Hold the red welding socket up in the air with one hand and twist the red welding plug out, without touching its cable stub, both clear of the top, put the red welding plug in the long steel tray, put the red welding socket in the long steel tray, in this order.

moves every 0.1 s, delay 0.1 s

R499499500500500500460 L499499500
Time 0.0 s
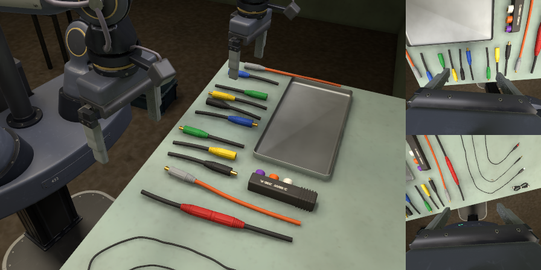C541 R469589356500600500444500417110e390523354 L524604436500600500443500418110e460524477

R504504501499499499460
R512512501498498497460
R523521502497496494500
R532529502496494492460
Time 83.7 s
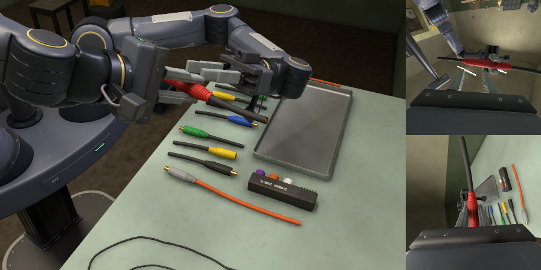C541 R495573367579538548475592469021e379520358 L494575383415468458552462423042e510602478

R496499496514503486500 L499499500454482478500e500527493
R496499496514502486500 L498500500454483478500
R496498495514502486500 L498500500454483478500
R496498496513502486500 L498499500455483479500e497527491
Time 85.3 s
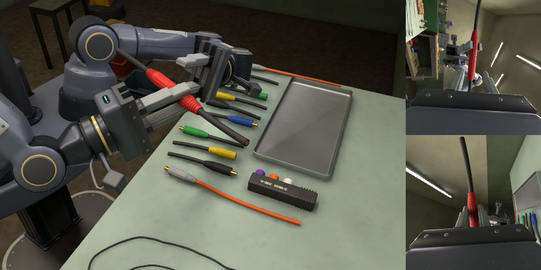C541 R493573363587482545514598510021e391525350 L485577381452464420531408523042e499624501

hold
hold
hold
hold
hold
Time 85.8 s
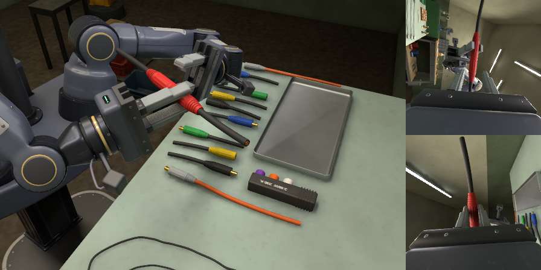C541 R493573363587482545514598510021e391525350 L485577381455465418532408523042e498623502

R499499501
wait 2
L499500500
hold
L498499500
L497498497502500497500
L495496493504499494500
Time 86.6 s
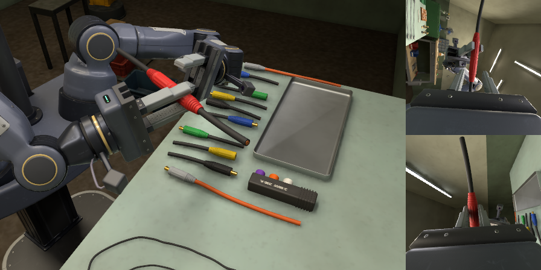C541 R493573363587482545514598510021e391525350 L485577381455465418531408522042e499622501

L492494489506498490500
L490493486507497488500
L488493481506497489500
L487494479504498492500
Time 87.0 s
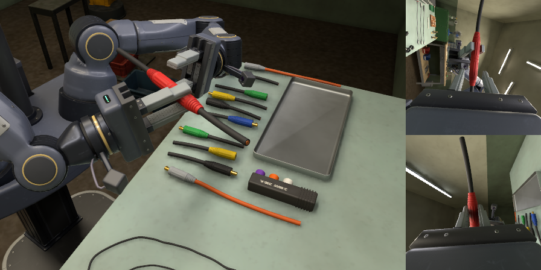C541 R493573363587482545514598510021e391525350 L482575375454479414517402515042e503607500

L489495482
L492497488501500499500
L496498494
hold
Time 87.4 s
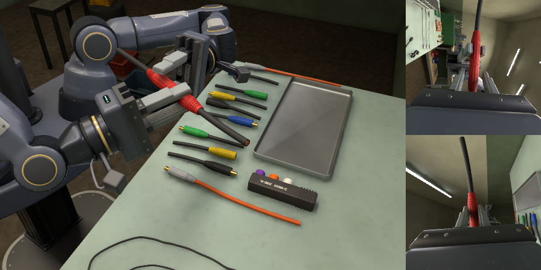C541 R493573363587482545514598510021e391525350 L478573368453484413512401512042e505602495

hold
L499499501500500500460
L498499500500500500460
L498499500500500500460
hold
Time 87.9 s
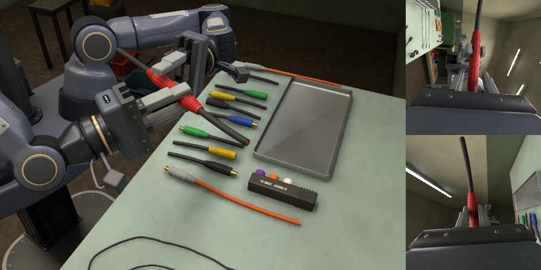C541 R493573363587482545514598510021e391525350 L478573368453484413512401512042e505602495

hold
L499500500500500500472
hold
hold
hold
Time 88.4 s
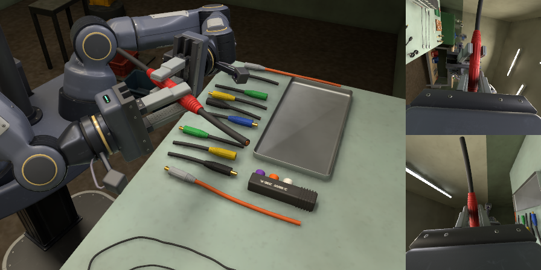C541 R493573363587482545514598510021e391525350 L478573368453484413512401512021e505602495

hold
hold
hold
R498499500500500500510
R498499500500500500509
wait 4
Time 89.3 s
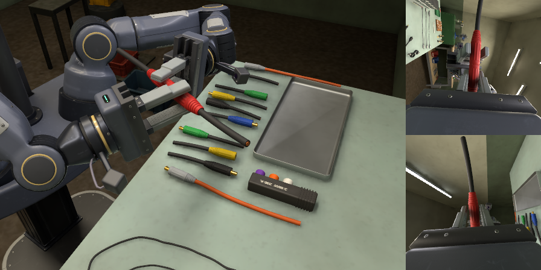C541 R493573363587482545514598510030e391525350 L479573368454484413512401512021e505602495

R499499501500498499500
R500498501500495497500
R500498501500491495500
R500498501500488494500
R500498502499485493500
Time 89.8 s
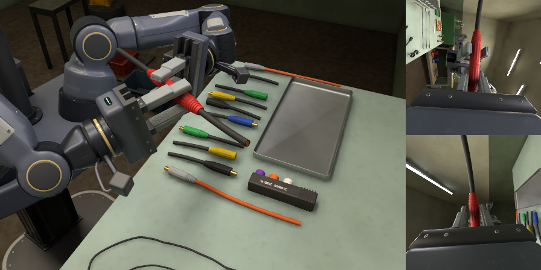C541 R493573364582478553518598512030e396527348 L478573368454484413512401512021e505602495

R500498502499485492500
R500498501500485492500
R500498501500485492500
R499498501500486493500
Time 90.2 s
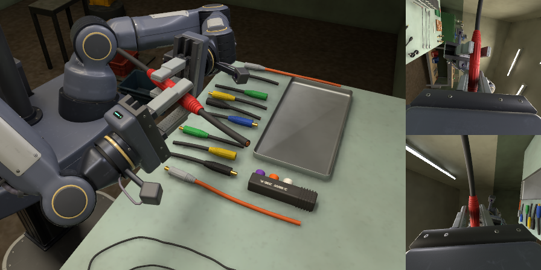C541 R494572364566471570526595516030e406534343 L479573368454484413512401512021e505602495

R499498501500489494500
R499498501500493496500
R499499501
R498500500500499500500
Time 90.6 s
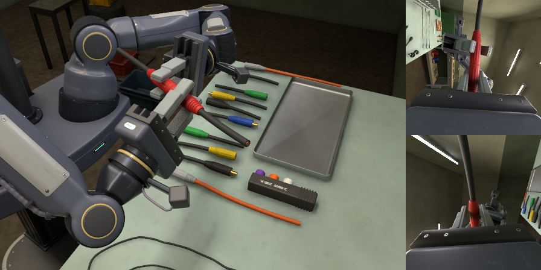C541 R494572365553466578530593520030e410538341 L479573368454484413512401512021e505602495

hold
hold
R501500501500499501500e506502503 L499499500500500499508
R503500502499497501497
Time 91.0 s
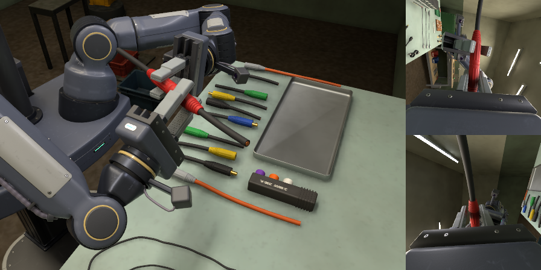C541 R494572364552467578529593520030e411538342 L478573368453484413512401512021e505602495

hold
hold
hold
hold
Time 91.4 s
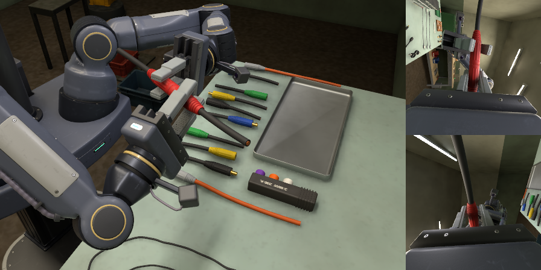C541 R495572365551468580528594520027e412538342 L479573368453485413511401511021e505602495

R499499500500500500497
hold
R499500500500500500497
hold
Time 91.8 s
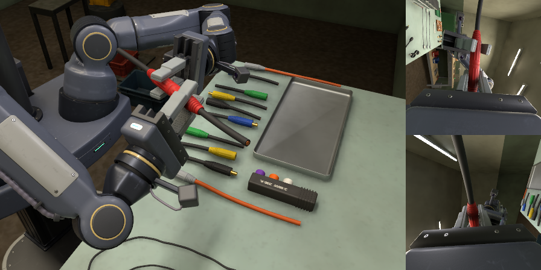C541 R495572365551468580528594520021e412538342 L479573368453485413511401511021e505602495

R498500500500500500497
hold
hold
R499499500
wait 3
R499500500496502495500 L498499500503501505500
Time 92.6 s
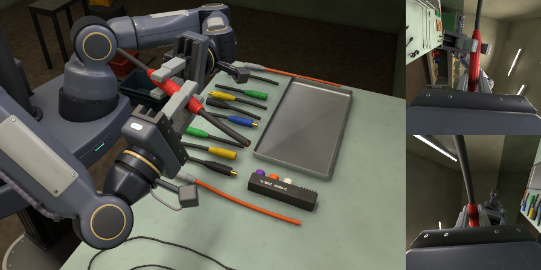C541 R495572365551468580528594520021e412538342 L479573368453485413511401511021e505602495

R499500500492504490500 L498499500506502509500
R500499501491505488508 L497500500508502511500
R500499501490506487500 L497500500508502512508
R501499501489506487508 L496500500509502513500
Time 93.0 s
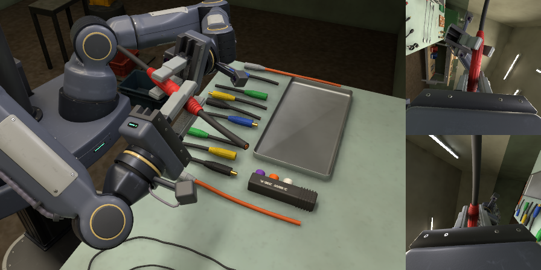C541 R495572365551469580542590508025e412538342 L478573368453486413525403502024e504598496

R501499502489506487500 L496500499509502513508
R501499502488505486508 L496500499510502513500
R501499502488505486508 L496500498510502513508
R501498502488506486508 L496501498510502513508
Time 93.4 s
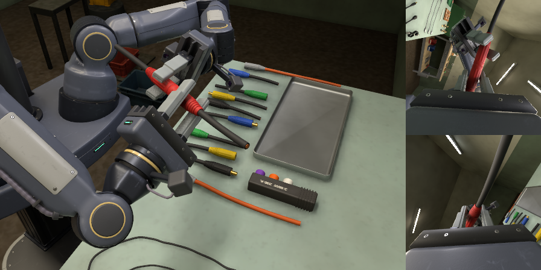C541 R496572365551471581557582493031e412538343 L478573368454488412541409491029e504593497

R501499502489506487508 L496501499509502512508
R500499503492504491508 L496500499507502509508
R500499502495502495508 L497500499505501505508
hold
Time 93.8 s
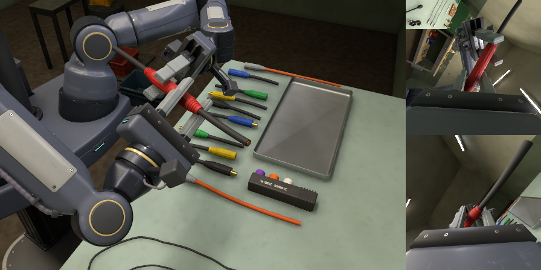C541 R496572365552472581565574483036e411537343 L478573368453489412550415484034e503591497

R500499502498501498508 L497500499502500501508
hold
R499499502498501499490 L497500499502501501490
hold
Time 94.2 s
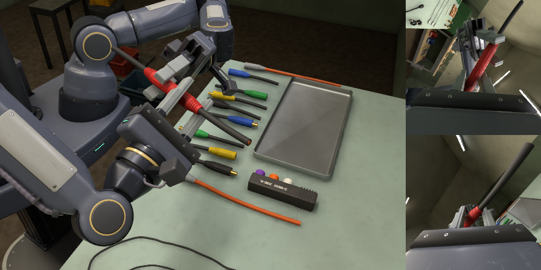C541 R496572365552473581565574483036e411537343 L478573368453489412550415484034e503590497

hold
hold
hold
L498499499
R499500502497501499500
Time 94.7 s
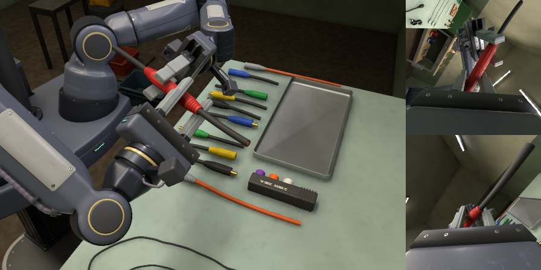C541 R496572365553473581565574482036e411537343 L478573368453489412550415484033e503590497

R499501502 L498498499503501501500
R498502502497501498500
R498501501497501497500e503500504 L499498499503501502500
R499501501496501496500 L499498499502500504500
